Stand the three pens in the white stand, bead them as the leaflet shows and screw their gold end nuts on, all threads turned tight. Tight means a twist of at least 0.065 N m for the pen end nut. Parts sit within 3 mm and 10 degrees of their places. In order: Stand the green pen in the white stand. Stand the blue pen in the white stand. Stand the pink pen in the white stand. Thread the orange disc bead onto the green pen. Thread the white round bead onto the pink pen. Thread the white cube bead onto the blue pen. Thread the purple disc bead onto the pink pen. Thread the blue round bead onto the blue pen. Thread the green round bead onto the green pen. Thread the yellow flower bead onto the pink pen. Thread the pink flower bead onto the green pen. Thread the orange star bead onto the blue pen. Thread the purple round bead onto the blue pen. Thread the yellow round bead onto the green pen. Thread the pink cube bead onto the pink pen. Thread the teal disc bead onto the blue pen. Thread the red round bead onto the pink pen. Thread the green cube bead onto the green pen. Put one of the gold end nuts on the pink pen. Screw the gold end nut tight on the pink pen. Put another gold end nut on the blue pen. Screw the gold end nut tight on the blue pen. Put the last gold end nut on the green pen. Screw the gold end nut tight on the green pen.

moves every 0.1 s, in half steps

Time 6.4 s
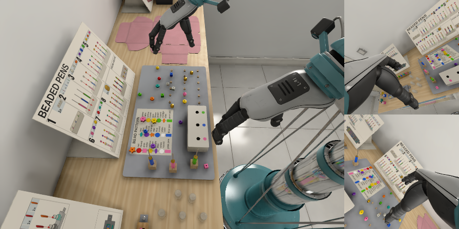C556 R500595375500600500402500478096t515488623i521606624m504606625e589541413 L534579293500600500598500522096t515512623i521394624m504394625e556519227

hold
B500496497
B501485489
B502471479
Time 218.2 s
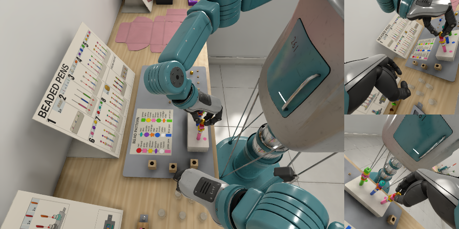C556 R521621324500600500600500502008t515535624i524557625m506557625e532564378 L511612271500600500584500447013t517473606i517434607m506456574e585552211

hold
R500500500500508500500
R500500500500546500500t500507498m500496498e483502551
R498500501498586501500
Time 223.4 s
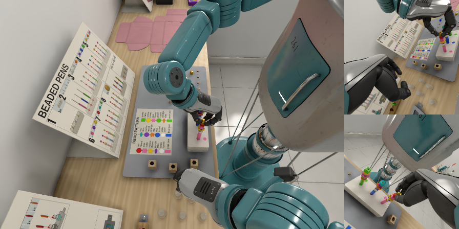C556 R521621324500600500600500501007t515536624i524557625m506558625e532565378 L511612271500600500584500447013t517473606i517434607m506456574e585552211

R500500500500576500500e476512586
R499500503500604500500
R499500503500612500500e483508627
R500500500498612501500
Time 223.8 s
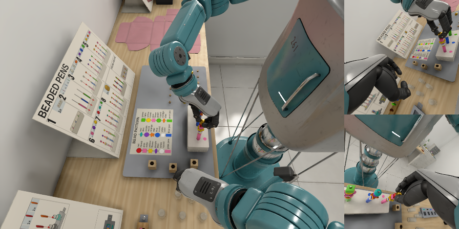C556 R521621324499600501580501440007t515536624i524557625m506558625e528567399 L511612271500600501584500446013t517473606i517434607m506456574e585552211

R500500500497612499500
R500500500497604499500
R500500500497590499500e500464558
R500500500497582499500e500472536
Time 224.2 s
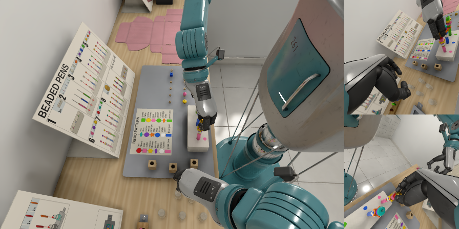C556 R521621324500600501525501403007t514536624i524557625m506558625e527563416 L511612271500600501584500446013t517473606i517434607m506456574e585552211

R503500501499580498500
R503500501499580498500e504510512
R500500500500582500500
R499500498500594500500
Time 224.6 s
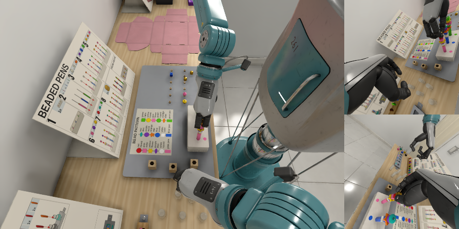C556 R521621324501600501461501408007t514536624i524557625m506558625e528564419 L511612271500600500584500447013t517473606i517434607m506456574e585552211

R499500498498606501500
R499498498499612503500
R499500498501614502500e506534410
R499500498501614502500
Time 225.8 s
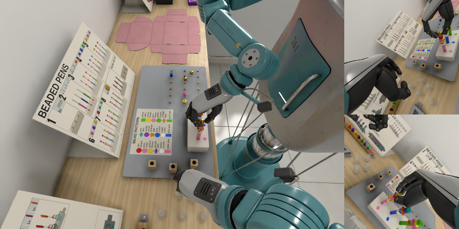C556 R521621324500600500403500478015t514532625i524561626m506562625e529573401 L511612270500600501584500447013t517473606i517434607m506456574e585552211

R501500502500388500500e490460592
R500500500499386498500
R501500502499390498500
R500498500499404498500e494446532
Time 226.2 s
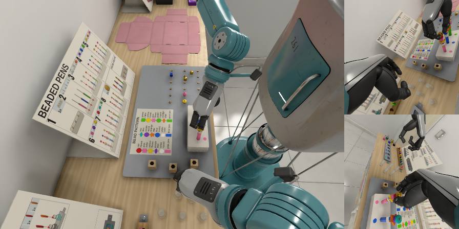C556 R521622324500600501449501414019t515530625i523563626m506563625e528565417 L511612271500600501584500447013t517473606i517434607m506456574e585552211

R498496501499416498500
R497496499497422499500
R496498500497424499500
R497500499500424500500e503538479
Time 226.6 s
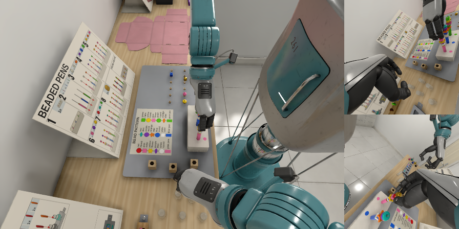C556 R521621324500600501505501400019t515530625i523563626m506563625e527559417 L511612271500600500584500447013t517473606i517434607m506456574e585552211

R499498498500418500500e505560462
R502500499499406498500
R502500499499396498500
R499500498500392500500e502492396
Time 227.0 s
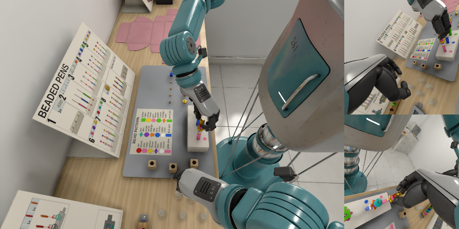C556 R521621324501600500566500425019t515530625i523563626m506563625e528568405 L511612271500600500585500447013t517473606i517434607m506456574e585552211

R499500498501390502500
R499500498501388502500
R500500500501400502500t500506500i500495500m500496500
R500500500501442502500t500507500i500494500m500495500
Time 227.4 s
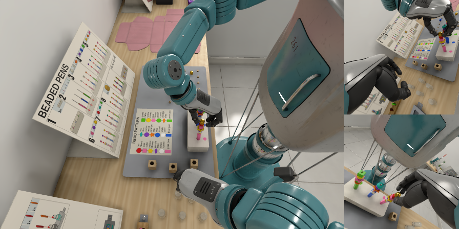C556 R521621324501600499599499485018t515530625i523563626m506563625e531565381 L511612271500600500585500447013t517473606i517434607m506456574e585552211

R498500501502480504500t500507500i500494500m500495500
Rt500502500i500495500m500494500
Ri500499499m500495500
Rt501505498i500497498m500499499
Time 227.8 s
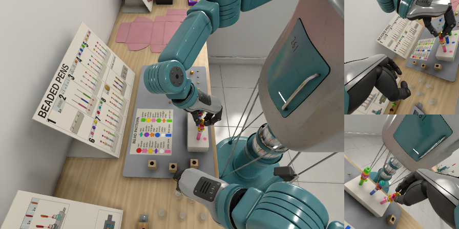C556 R521621324500600500600500502009t515533625i524558626m506557626e532565379 L511612271500600500584500446013t517473606i517434607m506456574e585552211

Rt501511497i499496498m500499498
Rt501512497i499495499
Rt501510497m500497498
Ri499494498
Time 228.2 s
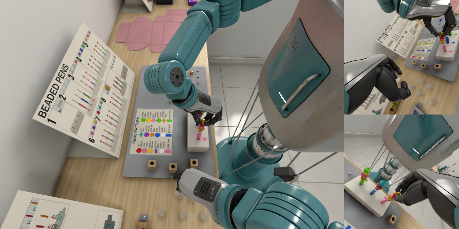C556 R521621324500600500600500502007t515536625i524558626m506558625e532565379 L511612271500600500584500447013t517473606i517434607m506456574e585552211

Ri499493498m500496498
R500500500500532500500e488498535
R500502500500576500500t501510497
R499500503500604500500t502511497m500496499
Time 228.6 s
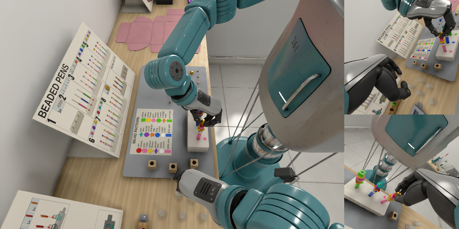C556 R521621323499600501597501477007t514536625i525557626m507558625e530565386 L511612270500600501584500447013t517473606i517434607m506456574e585552211

R499500503499612498500t502512496m499495498e481510623
R498500501497612499500i498494498
R500500500497612499500
R501500502497604499500m500495498
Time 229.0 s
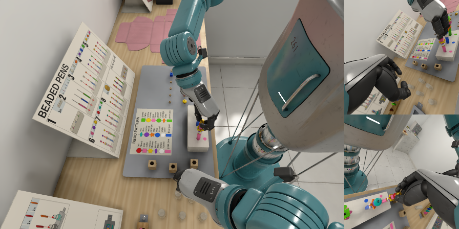C556 R521621324499600501558502419006t514536624i524557626m506558625e527566410 L511612271500600501584500446013t517473606i517434607m506456574e585552211

R501500502497592499500e500462554
R502500499499582498500e499466534
R502500499499578498500
R502500499498576501500e503508510
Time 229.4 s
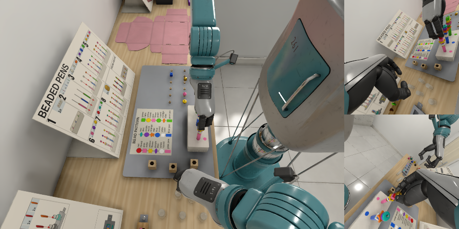C556 R521621324500600501489501401006t514536624i524557626m506558625e527560418 L511612271500600501584500447013t517473606i517434607m506456574e585552211

R502500499498580501500
R500500500500592500500
R499500498500604500500
R499500498498612501500t504512496e501538430
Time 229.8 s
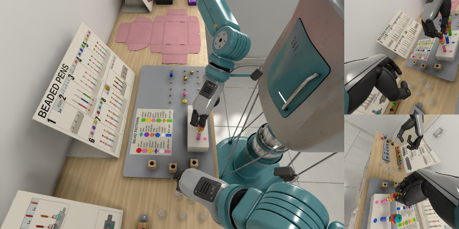C556 R521621324501600501431501428006t514536624i524557626m506558625e528567414 L511612271500600500584500447013t517473606i517434607m506456574e585552211

R499500498500614500500
R499500498501612502500
R500500500503604501500t502509498i499495498m500496499
R503500501503568501500t500503499i500498499m500499499e515518436
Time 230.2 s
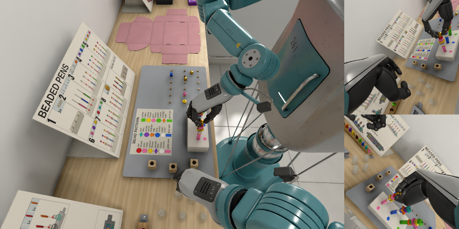C556 R521621324500600499400500499007t515536624i524557626m506557625e530575396 L511612271500600500584500447013t517473606i517434607m506456574e585552211

R503500501503528501500t499500500i500501500m500501500
Rt500499500m500502500
R500500500502492499500t500499500i499502500m500502500
R500500500502454499500t500498500i500502500m500502500
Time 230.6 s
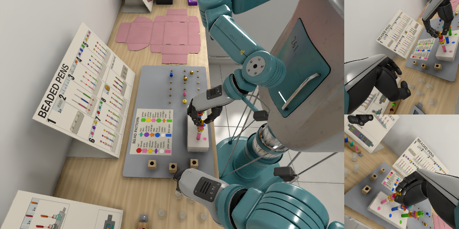C556 R521621324500600500400500509010t514534625i524559626m506559625e531575393 L511612271500600500584500447013t517473606i517434607m506456574e585552211

R498500501500414500500t501495500i500506500m500505500
R499500503499392498500t501496500i500505500e484464598
R501500502499388498500i500503500m500502500
R500500500500388500500e496458581
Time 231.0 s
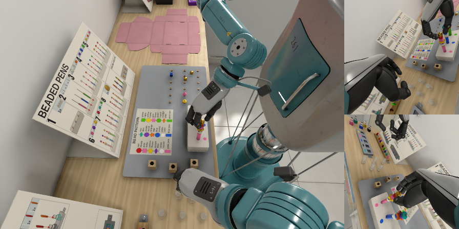C556 R521621324500600501418501443019t515530625i524564626m506564625e528568410 L511612271500600500584500446013t517473606i517434607m506456574e585552211

R502500499500388500500i500499499
R500498500499402498500e495444534
R498498501496416497500
R497498499497424499500
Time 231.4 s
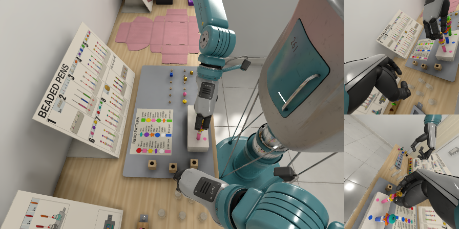C556 R521622324500600501476501403019t515530625i524563625m506563625e527558418 L511612271500600500584500447013t517473606i517434607m506456574e585552211

R497498499498426501500
R497498499500426500500e502530481
R499498498499424498500e505560470
R500500500499412498500
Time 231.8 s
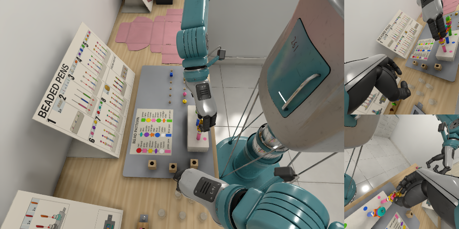C556 R521621324500600501530501405019t515530625i524563625m506563625e527563414 L511612271500600500585500447013t517473606i517434607m506456574e585552211

R500502500500400500500
R501500497500392500500
R501500497500390500500
R500500500501388502500
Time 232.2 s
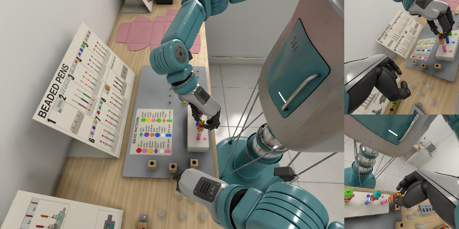C556 R521621324501600500587499451019t515530625i524563625m506563625e528568395 L511612271500600500585500447013t517473606i517434607m506456574e585552211

R500500500501392502500t500504499i500499500m500498500
R500498500501428502500t500506499i500496500m500495500e519478419
Rt500506500
R497500504502494504500i500496500m500495500
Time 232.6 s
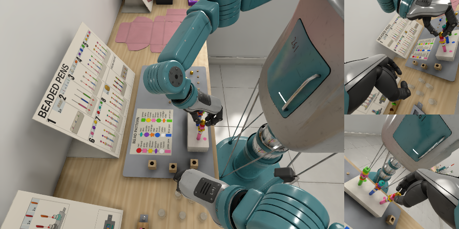C556 R521621324501600499600499502011t515534624i524560625m506560625e532564379 L511612270500600500584500446013t517473606i517434607m506456574e585552211

Rt500498500i500496500m500498500
Ri500496501m500500499
R499502498i500496500
Ri499494500m500501500
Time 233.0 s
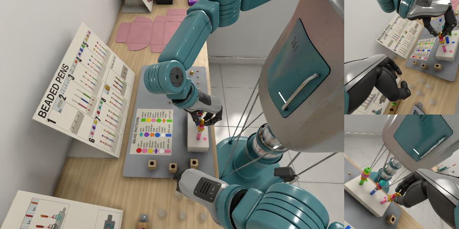C556 R521621324500600500600500502011t515532624i524557626m506558625e532564379 L511612271500600500584500446013t517473606i517434607m506456574e585552211

Rt500502499i499498499
Rt500507499i499497499m500498500
Ri499499499
Rt501505499
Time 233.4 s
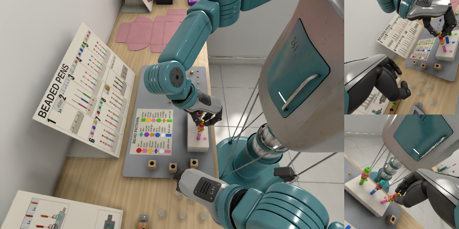C556 R521621324500600500600500502008t515534624i524555626m506559625e532564379 L511612271500600500584500447013t517473606i517434607m506456574e585552211

R500500500500502500500t501505499i499497499m500497499
R500500500500532500500t501506498i499495498
R500500500500576500500t501507498
R499500503500604500500m500496498e476516617
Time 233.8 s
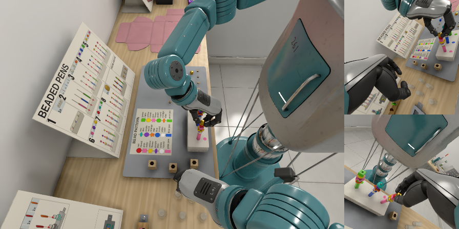C556 R521621324499600500597501477008t514534624i523554625m506558625e530566387 L511612270500600501584500447013t517473606i517434607m506456574e585552211

R499500503500612500500t502509498
R500500500499612498500t502510497i499496499m500495498
R502500499497612499500e498490602
R500500500497604499500m499495498
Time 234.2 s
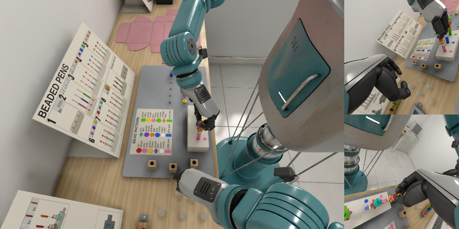C556 R521621324499600501549502413007t514535624i523554625m507558625e527566410 L511612271500600501584500446013t517473606i517434607m506456574e585552211

R501500502497590499500i499495498
R502500499497582499500
R502500499499578498500e502490521
R502500499499578498500
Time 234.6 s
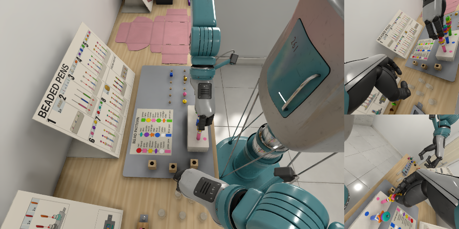C556 R521621324500600501489501401007t514535624i524554625m506558625e527561419 L511612271500600501584500447013t517473606i517434607m506456574e585552211

R500500500500584500500
R500500500500596500500
R499500498498606501500
R499500498499612503500
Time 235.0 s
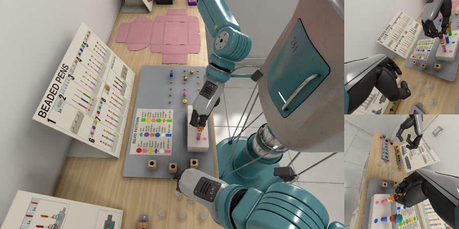C556 R521622324501600501437501423007t514535624i524554625m506558625e528568414 L511612271500600500584500447013t517473606i517434607m506456574e585552211

R499500498501612502500e507536411
R499500498501612502500
R500500500501602502500t502506498i499497499m500496498
R501500502502564499500t500502500i500499500m500499500
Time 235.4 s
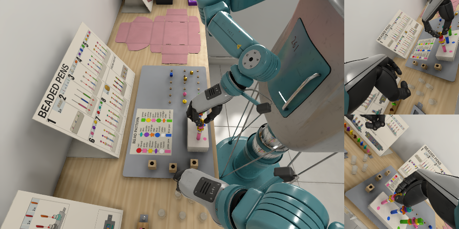C556 R521621324500600499400500500007t514535624i524554625m506558625e531576396 L511612271500600500584500447013t517473606i517434607m506456574e585552211

R501500502502524499500t500499500i500501500m500501500
R501500502t500499500i500501500m500502500
R500500500503490501500t500498500i500502500m500502500e494488505
R500500500502450499500t501498500i500503500m500503500
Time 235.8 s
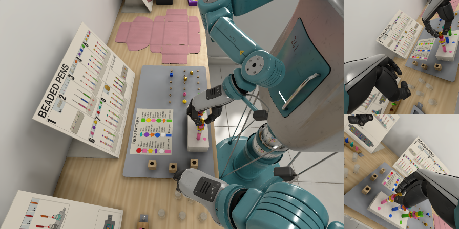C556 R521621324500600499401500510010t514533624i524555625m506560625e531577394 L511612271500600500584500446013t517473606i517434607m506456574e585552211

R500500500502410499500t501497500i500504500m500503500
R501500502500392500500t501498500i500506500m500502500e483464596
R501500502500388500500t500499500i500505500
R500500500499386498500
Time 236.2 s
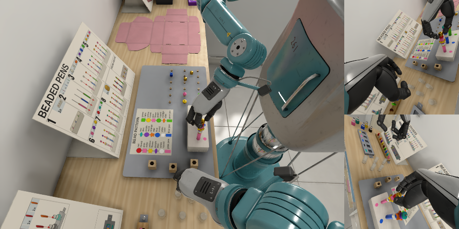C556 R521622324500600501419501441017t515530624i524561625m506563625e528570411 L511612271500600500584500446013t517473606i517434607m506456574e585552211

R500500500499390498500i500502500e497454562
R501498502497402499500e495440534
R498496501497416499500t501500500
R497498499499422498500
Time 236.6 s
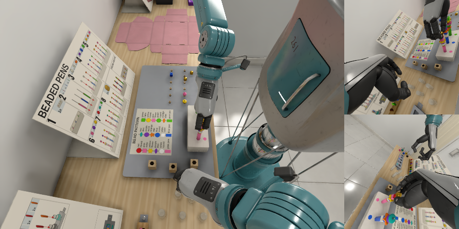C556 R521622324500600501478501402018t515530624i524563625m506563625e527559418 L511612271500600500584500447013t517473606i517434607m506456574e585552211

R496500497499424498500
R496498497497424499500e503540479
R500498500499418498500e506564463
R501500502500406500500
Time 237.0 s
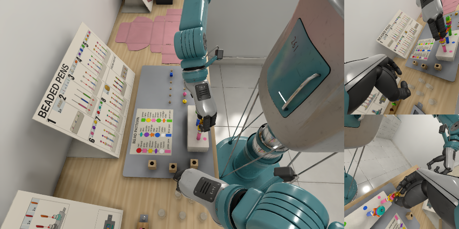C556 R521621324500600501534501406018t515530624i524563625m506563625e528565414 L511612271500600500584500447013t517473606i517434607m506456574e585552211

R502502499500396500500
R501500497500392500500e501492394
R501500497500388500500
R500500500501388502500
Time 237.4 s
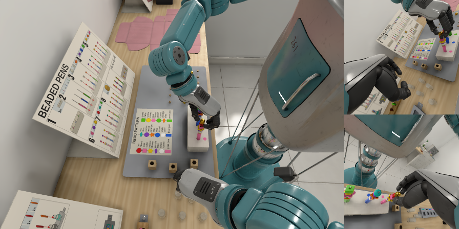C556 R521621324501600499590499457018t515530624i524563625m506563625e528567393 L511612271500600500585500447013t517473606i517434607m506456574e585552211

R500500500501402502500
R500498500501442502500
R498498501504480503500
hold
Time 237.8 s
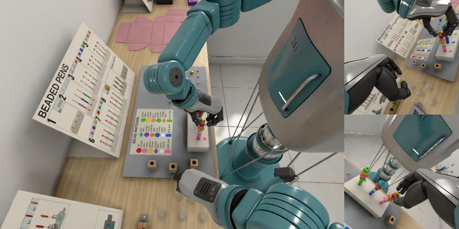C556 R521621324501600499600499502018t515530624i524563625m506563625e532565378 L511612271500600500584500446013t517473606i517434607m506456574e585552211

hold
hold
hold
R501502502t500504500i500496500m500496500
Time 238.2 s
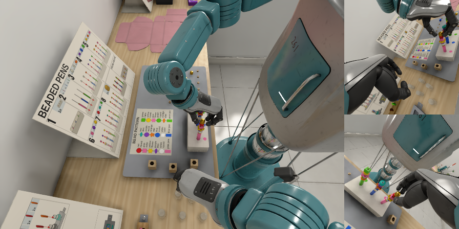C556 R521621324500600500600500502018t515530624i524563625m506563625e532565378 L511612271500600500584500447013t517473606i517434607m506456574e585552211

Rt500505500i500495500m500495500
Ri500495500m500495500
Rt500504500i500495500m500495500
Rt500499500i500499500m500495500
